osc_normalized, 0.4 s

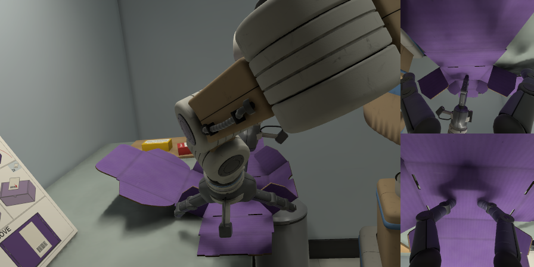R 383 37 19, 21 4 -98, -20 98 0, 42, tips 0 -30 146, 0 28 146. L 358 187 28, 14 -66 -74, 98 20 0, 126, tips 0 102 126, 0 -103 128. Base. Camera 175 809 344, 34 -91 -24, -94 -32 -11

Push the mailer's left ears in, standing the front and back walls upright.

[0.000, 0.000, 0.000, 0.000, 0.000, 0.000, 0.08, 0.000, 0.008, -0.003, 0.000, 0.000, 0.000, 0.008, -0.009, -0.050, 0.001, -0.018, 0.000, -1.00, 0.000, 0.000, 0.000, 0.000, 0.000, 0.000, 0.000, 0.000, 0.000]
